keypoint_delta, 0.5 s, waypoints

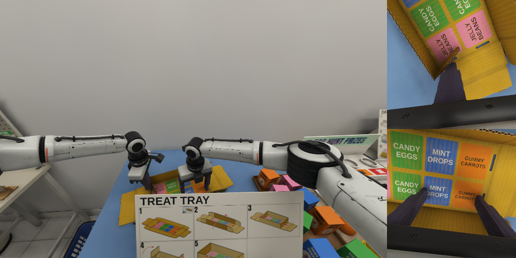R 7 556 343, 0 100 0, 94 0 34, 100. L -205 535 352, -1 100 1, 1 1 -100, 0. Base. Camera 1371, 0 54 84, 100 0 0

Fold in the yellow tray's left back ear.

R500517499504500504496500500 L531502540510499486496501493 B499500500
